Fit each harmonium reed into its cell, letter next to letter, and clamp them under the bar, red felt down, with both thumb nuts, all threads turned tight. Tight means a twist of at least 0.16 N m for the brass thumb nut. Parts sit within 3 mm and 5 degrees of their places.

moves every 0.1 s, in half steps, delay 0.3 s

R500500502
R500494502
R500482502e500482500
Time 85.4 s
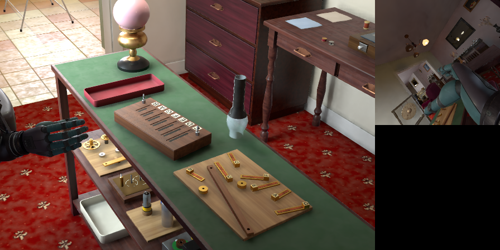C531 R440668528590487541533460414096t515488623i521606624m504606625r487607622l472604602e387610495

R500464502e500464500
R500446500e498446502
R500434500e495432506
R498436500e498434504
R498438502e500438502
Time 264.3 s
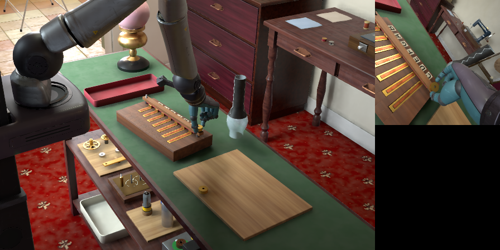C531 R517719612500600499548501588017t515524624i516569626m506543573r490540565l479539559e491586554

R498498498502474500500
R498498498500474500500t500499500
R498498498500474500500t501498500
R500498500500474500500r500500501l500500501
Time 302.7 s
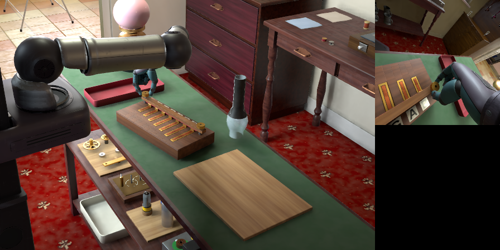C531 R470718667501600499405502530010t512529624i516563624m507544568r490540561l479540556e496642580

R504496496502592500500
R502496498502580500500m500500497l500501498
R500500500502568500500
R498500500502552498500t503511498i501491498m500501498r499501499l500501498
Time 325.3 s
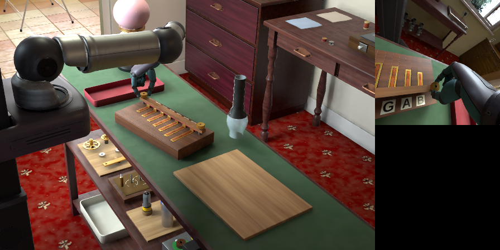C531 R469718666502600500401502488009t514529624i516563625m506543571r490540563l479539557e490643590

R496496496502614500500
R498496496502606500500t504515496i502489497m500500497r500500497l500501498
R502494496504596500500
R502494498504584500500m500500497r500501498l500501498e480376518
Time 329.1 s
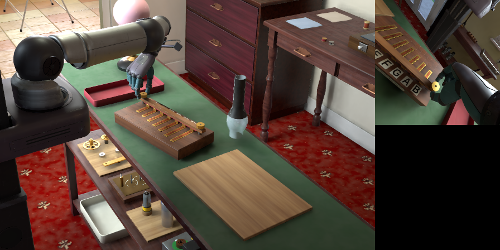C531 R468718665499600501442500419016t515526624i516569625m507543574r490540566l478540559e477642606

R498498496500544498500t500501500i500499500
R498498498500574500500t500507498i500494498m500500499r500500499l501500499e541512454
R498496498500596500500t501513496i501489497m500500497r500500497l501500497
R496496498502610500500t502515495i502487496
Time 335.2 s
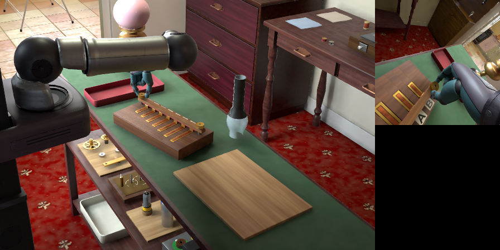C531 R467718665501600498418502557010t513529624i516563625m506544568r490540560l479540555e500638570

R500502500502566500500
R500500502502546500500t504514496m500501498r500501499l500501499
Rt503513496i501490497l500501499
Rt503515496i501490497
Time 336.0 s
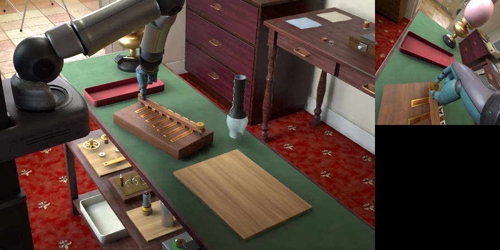C531 R468718665499600498478501598010t515528624i515562625m506545563r490542557l478542551e491604578

R498498502t502510497i501494498
R498498500500496500500t500502500i500498500
R496494500498476500500t500499500i500502500
R498488498500452500500t500497500i500504500
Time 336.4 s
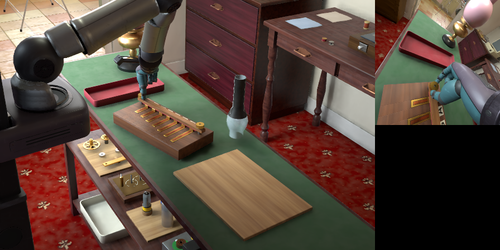C531 R468718665500600499479501598010t515528624i515562625m506545563r490542556l478542551e490603579

R500482496500428500500t500497500i500505500e567658412
R499478494502408502500e540650446
R493480493502390502500i500503500m500499503r500499502l500499501
R489488493502376504500i500502500m500499507r501497503l500500503
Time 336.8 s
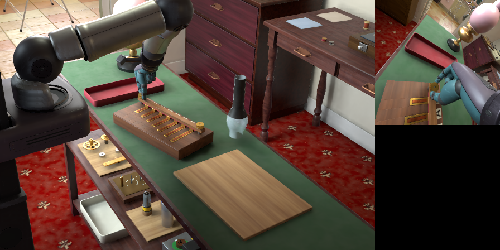C531 R467718665500600498463502593015t515525625i515565625m506545563r490542556l478542551e496613573

R488494495500364504500i500502501m500498508r500498506l500499503e469580583
R490498495500358502500m500499507r500499504l501498506e452554614
R492498497500356502500i500501500m500500502r500500503e437532628
R496500498500356502500m500500502r500500502e422514637
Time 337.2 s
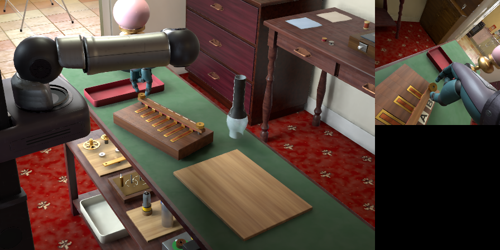C531 R467715665501600499415501553018t515523625i515569625m506544567r490540558l478541553e501635568

R498506498498358502500m500500502r500500502l500500502
R502514498498364500500m500500502r500500502l500500502
R504518498498378500500m500501502r500500502
R504514498500418498500r500500502
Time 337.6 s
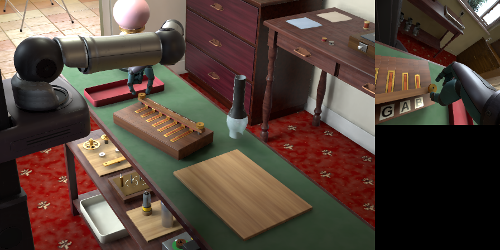C531 R466716664500600501407500463018t515523625i515570625m506543572r490540563l478539558e488643593

R502506498500458498500
hold
hold
hold
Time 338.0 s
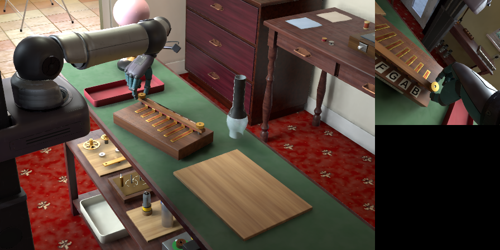C531 R466718664499600500439499421019t515523625i515570625m507544574r490540565l478539560e479642604

Rt500502500
R500496498500498498500t500506500i500496500
R502496496e500506498
Rt500506500i500496500
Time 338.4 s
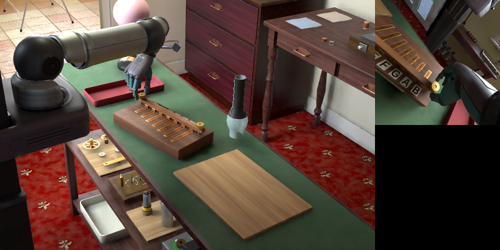C531 R467719664499600500441500419019t515523625i515570625m507544574r490540566l478539560e478642605

R500498496500504498500t500500499i500496500
R500498498500526498500i500496500
R498496498500552500500i500498500
R498496498500582500500t501507499i500496499m500500499l501500499
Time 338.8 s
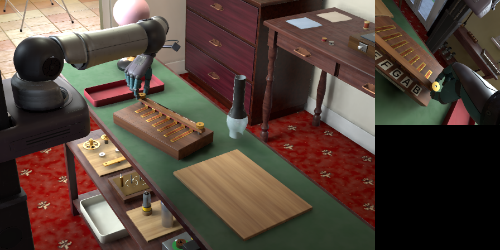C531 R467718664500600500442500419013t515527625i515566625m507544574r490540566l478539560e478642605

R498496498500600500500t501512498i501492497m500500497r500500497l501500497e558510428
R498496498500612500500t501510499i501493498
R496496498502618500500t502510498i501492498m500500497r500500497
R494496495502620500500t502511497i501491497m500500497r500500497l501500497e568500386
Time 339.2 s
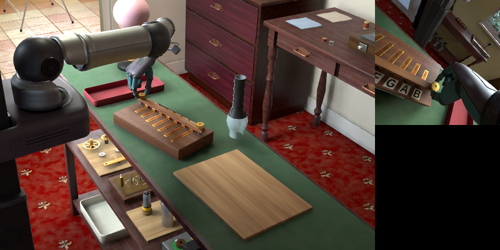C531 R467718665501600500419501441011t515528624i515564625m507544574r490540566l479539559e482643601

R494496495502620500500t502513497i501489497m500500497
R494496495502618502500t503514496i502488496m500500497r500500497
R496496496502618502500i502489497m500500497r500501497l500500498e540466402
R496498496502614500500t504515496m500500497l500500498
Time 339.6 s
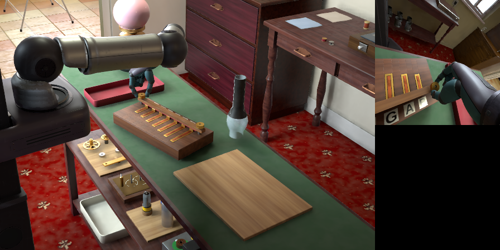C531 R467718665502600499400502505010t514529624i516563625m507544570r490540562l479539556e493643585

R498496496504606500500m500500497r500501498
R500496496504596500500m500500497r500501498l500501498
R502496498502584500500
R502500500502572500500
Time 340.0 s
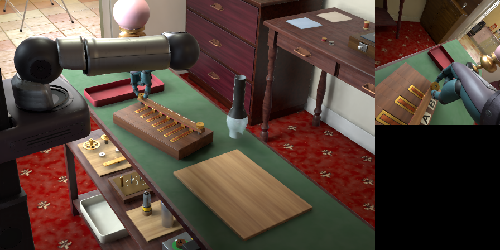C531 R467718664501600498431502573009t514530624i516564625m507544566r490540558l479539553e501634566

R500502500502560500500t503513496m500501499r499501499l500501499
R500500500502538500500
R500500500502520500500
R500500500t503514496r500502499l500501500
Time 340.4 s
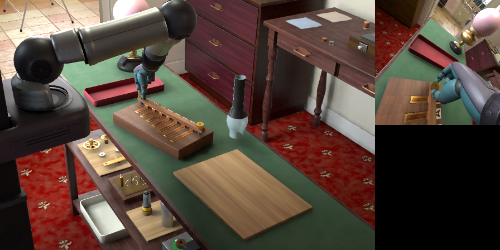C531 R467718664500600499470501595009t515530624i516564625m507544564r490541557l479540551e496611573

hold
hold
hold
Rt501507498i500495498
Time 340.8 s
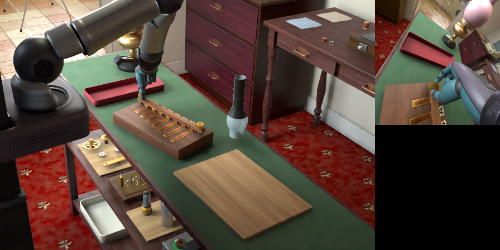C531 R467718665499600500478500598010t515529624i516563625m507545563r490543556l478541551e491604578

R498498498500496498500t499500500i500499500
R498494498498478498500t500498500i500502500
R500488496498456500500t500496500i500504500
R503484494500436502500i500505500e572658407
R501478494502414502500i500503500
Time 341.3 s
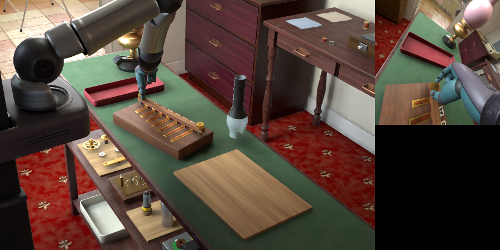C531 R467718665500600500477500597012t515528624i516564625m507545563r490543556l478542551e490603578

R492480495502396502500t500498500i500502500m500499504r500500503l501498502
R488488497502378502500i499501500m500500506r500498506l500499503
R490494497502366502500i499502500m500500506r500496505l501498506
R492498497502358502500m499500506r500498505l500500504e455560610
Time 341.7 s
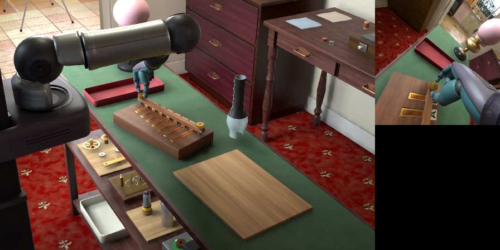C531 R467716664501600499442501581017t515525624i516568625m507545563r490543556l478542551e501625566

R494496497500356502500m500499504r500501503l500500502e441538629
R496500498500356502500m500499504r500501503l500500502
R498504498500358500500m500500502r500500502
R502510500500362500500m500500502
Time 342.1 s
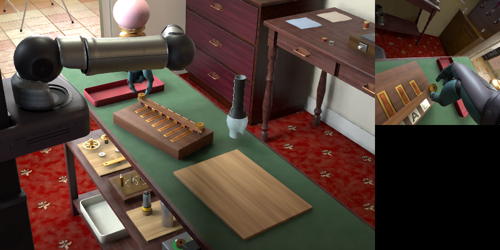C531 R466715664500600500402500518019t515524624i515570625m506544571r490540562l478540556e498640575

R504518498500372498500r500499501l500500501
R504514498498408498500r500499501
R504506498
Rr500500501l501500501
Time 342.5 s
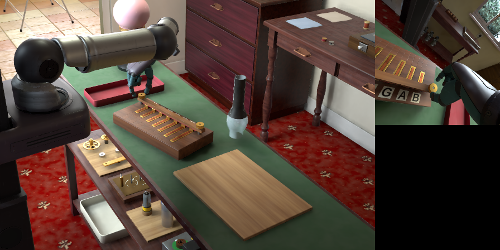C531 R466717664499600501420500440019t515524624i515571625m506544574r490541565l478540558e486643596

hold
R500500498l501499501
hold
hold
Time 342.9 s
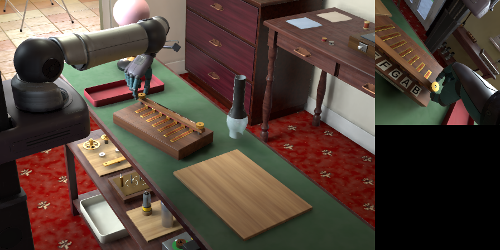C531 R467718664499600500441500419019t515524624i515571625m507543574r490540566l479540559e478642604

Rt500505500i500497500
R500498496500498498500i500496500
hold
R500498496502504498500t500504500i500496500
R498498498502526500500t500499500i500496500e514510483
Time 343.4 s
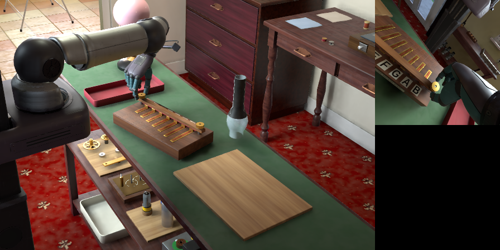C531 R467718664500600500442500419018t515524624i515570625m507543574r490540566l479539560e478642605

R498498498500552500500
R498496498500580500500i500498500
R498496498500600500500t501507499i500496499r500500499
R496494498502612500500t501513497i501491497m500500497r500500497l500500498e568508406
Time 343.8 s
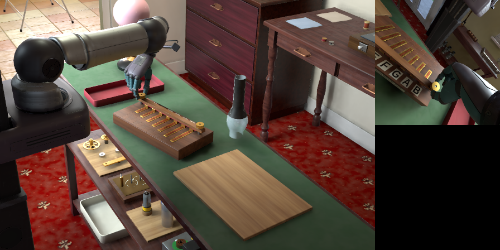C531 R467718664501600501439501421012t515528625i515566625m507543574r490540566l479539560e479642604

R496494498502618500500t502517496i502487496
R496496496502620500500m500500497r500500497l501500497
R494496495502620502500m500500497r500500497l501501497e558496385
R494496495502620502500t504515496m500500497r500500497
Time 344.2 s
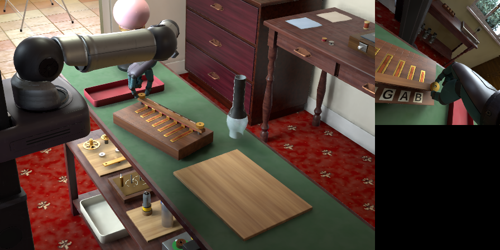C531 R467718664501600500407501462011t514528624i515564625m507544574r490540565l479539559e488643593

R496496496502618502500t505515496m500500497r500500497l500500498
R498496496502612500500m500500497r500500497l500500498
R498496496502606500500e515412455
R502494496502596500500t506515496m500500497r500501497l500501498
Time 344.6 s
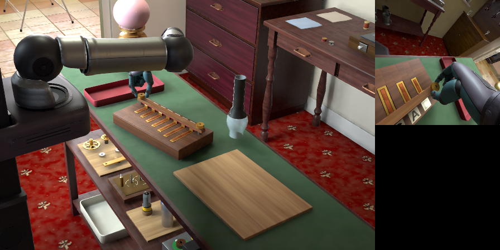C531 R466718664501600499405502531010t512528624i516563625m507544569r490540561l479540556e498642575

R504494498502586500500
R502498498502572498500m500500497l500501498
R498502500502560498500
R498500500502538500500t503512497i501490497m500501498r499501499l500501499
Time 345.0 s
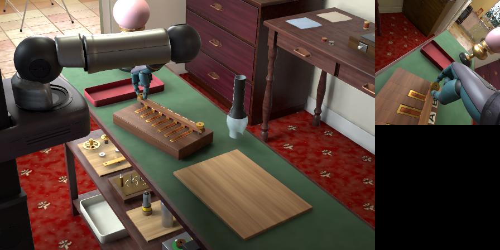C531 R467718664501600499442502582010t513529624i516563625m507544566r490540558l479540553e501629566

R498498500502520500500t503514496i501489497l500501499
Rt503515496i501488497
Rr500502499
hold
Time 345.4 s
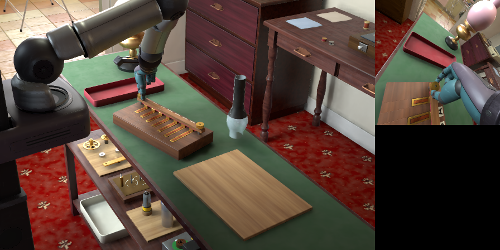C531 R467718664501600499476501597010t515529624i516563625m507544563r490541557l478541552e492605577

hold
Rt502508498i501494498r499500500
R498498498500496500500t500501500i500500499r500499500
R498496498498480500500t500498500i500502500
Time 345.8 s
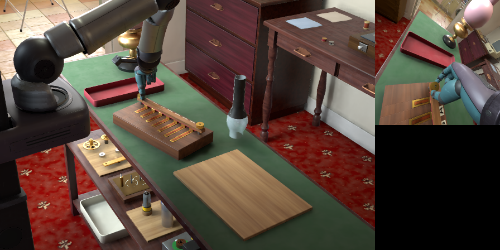C531 R467718664500600499479501598010t515529624i515563625m507545563r490543556l478542551e489602580

R500490496498460500500t500496500i500504500
R503484494500444500500t501496500i500506501m500500502r500499502l500499501
R501480494502426502500m500499506r500499504l501497503
R495480493502410502500l501498505
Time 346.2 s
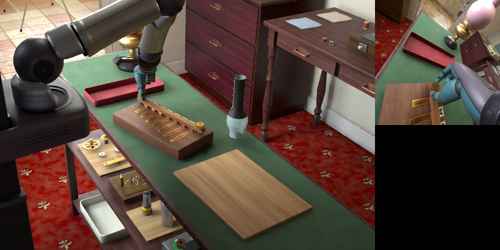C531 R466718665501600499473502596014t514526625i515565625m507545563r490542556l478542551e492605577

R492486495500392502500i500501500m499500506r500499507
R492492495500376502500m499500506r500499505l500500502
R492496497500364502500m500500502r500499504l500501503
R492498497500358502500m500500502r500500502
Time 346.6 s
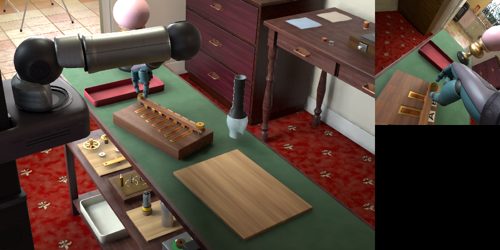C531 R467715664501600499429502570019t515523625i515570626m507544569r490541561l479539555e502634565

R494498497500356502500m500500502r500500502
R498502498500356502500l500500501e422512635
R500508498498360502500m500500502
R502516498498366500500l500499501
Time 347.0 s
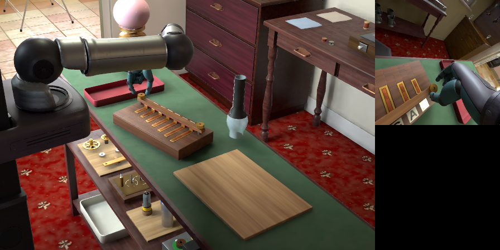C531 R466715664501600500400501508019t515523625i515571626m506544572r490540565l478540558e497641577

R504518498498388498500
R504510498498430498500
Rl501500501
hold
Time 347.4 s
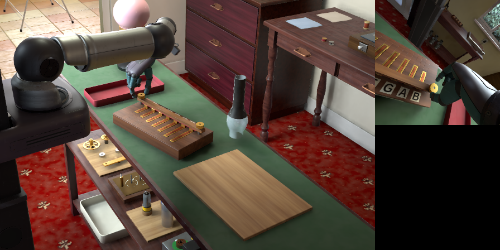C531 R466717664499600501425500433019t515523625i515571626m506543574r490540566l478540559e484643598

hold
hold
R500498500500498498500t500506500i500494500
hold
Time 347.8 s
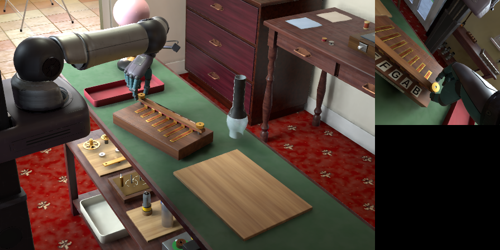C531 R466718664499600500441500419019t515523625i515571626m506543574r490540566l479539560e478642604

R500498500t500506500i500494500
R500500498502504500500t500506500i500494500
R498500498502524500500t500500499i500494500
R498498498502552500500t501505498i501494498e527510473
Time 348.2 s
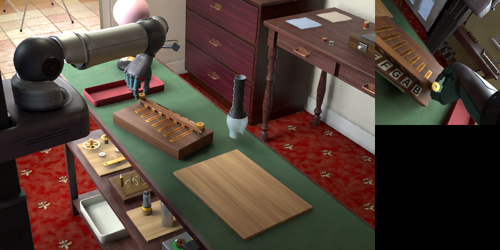C531 R466718664500600500442500418012t515527625i515566626m506543574r490540566l479539560e478642605

R498498498500582500500t501510497i502489496m500500497r500500497l500500498
R498496500500602500500t502516496i502486495e558514426
R498494498500612500500m500500497r500500497l501500497
R496494498500616500500m500500497r500500497l501500497
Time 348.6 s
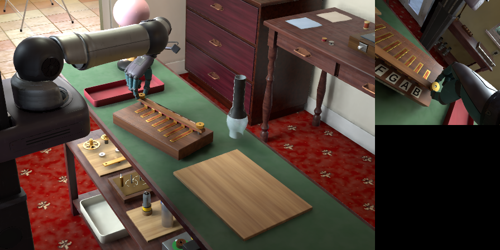C531 R466718664500600500429501430011t515528624i515563626m506544574r490540566l479539560e480642603

R496494498502618500500m500500497r500500497e566502388
R496496498502620500500m500500497r500500497l500500498
R496496496502620500500m500500497r500500497l500500498
R496496496502618500500
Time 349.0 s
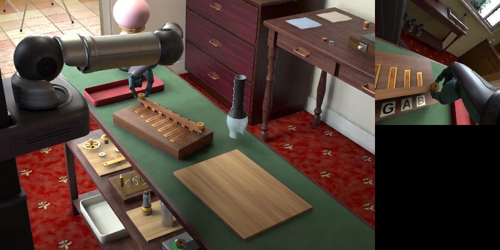C531 R466718664501600499400501496009t515529624i515563625m506544570r490540561l479540556e493643584

R496496496502612500500i502488496m500500497r500501497l500501498e530440427
R498496496502606500500
R502494496502596500500m500500497l500501498
R504494498502584500500
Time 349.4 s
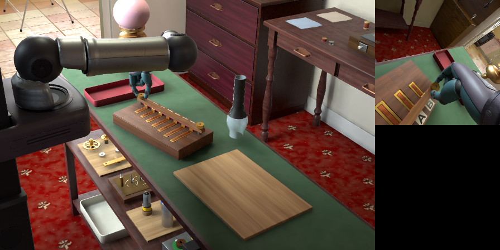C531 R466718664502600499416502554010t514529624i515562625m507544567r491540559l479540554e500640571

R502498500502572500500t504515496i502487496m500501498r499501499l500501499
R500502500502560500500
R500500500502538500500
R500498500502520500500r500502499
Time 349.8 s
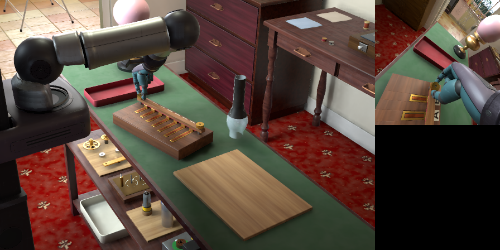C531 R467718664500600499462501592009t514529624i515563625m507544563r490541557l479541552e498617570

hold
hold
hold
hold
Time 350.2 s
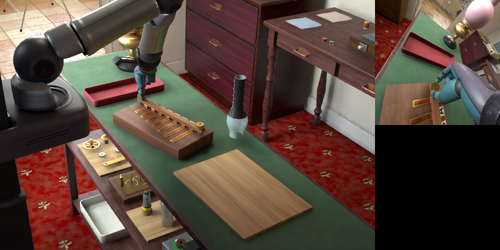C531 R467718664500600499478500598010t514529624i515563625m507545563r490542556l478542551e491604578

R500498500t502507498i501493498
R500498500500496500500t500501500i500500501
R500494498500480500500t500498500i500502500
R502486496500460500500t500497500i500505500
R503482494500438500500t501495499i500507499m500500502r500499502l500499502e567644412
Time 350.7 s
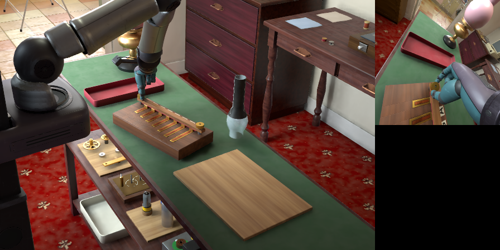C531 R467718664500600499478501598011t514528624i516563625m507545563r490543556l478542551e490602579

R501478494500416500500m500499507r500497503l500498504e545650438
R493482493500398502500t501498500m500498508r500498506l500499503
R490490495502386502500m500499507r500499504l501498503
R490496495502380502500m500500505l501498503
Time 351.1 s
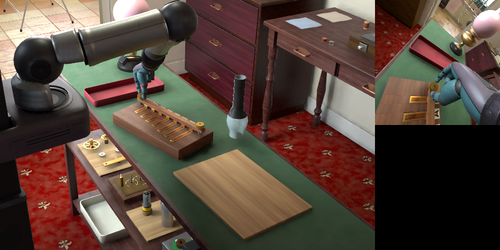C531 R467717664501600499455501589018t514524624i516568625m507545564r490542557l478541552e499618568

R492498497502376502500r500500502e465560589
R496498498500376502500r500500502l500500502e453538608
R498502498500376502500r500500502
R500508496500378500500r500500502l500500501
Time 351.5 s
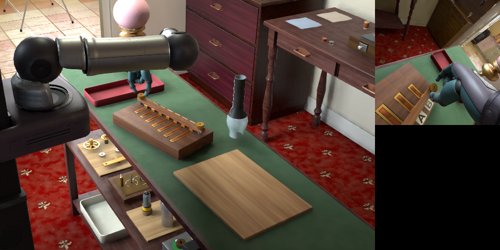C531 R466715664501600500406501535019t515523624i516571625m507543573r490540562l479538557e499640573

R502514498500384500500m499500501r500500502l501500502e428508615
R502518498498400498500r500500502e432508596
R502512496498436498500
Rl500501500
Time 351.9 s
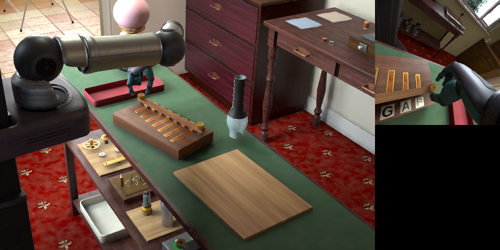C531 R466716664499600501404500474019t515523624i516571625m507544573r490540564l478538558e492643587

R502498496
hold
hold
R500498500t500504500i499498501
